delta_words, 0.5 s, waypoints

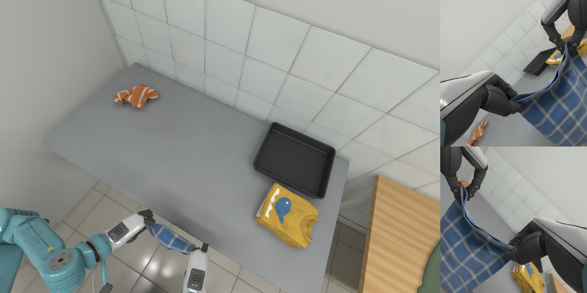R -11 666 5, 8 93 36, 21 -36 91, 0, tips 16 37 125, 21 50 125, 4 47 125. L -169 664 87, 25 93 28, -61 38 -70, 0, tips 16 -37 125, 22 -53 126, 5 -50 127. Base. Camera 1692, 6 88 47, 100 -7 0

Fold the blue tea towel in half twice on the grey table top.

R right 14 down 4 away 28 tipaway 1t502520492i498486494m501494497 L right 13 down 4 away 28t500487496i499507497m500507497 B500500500
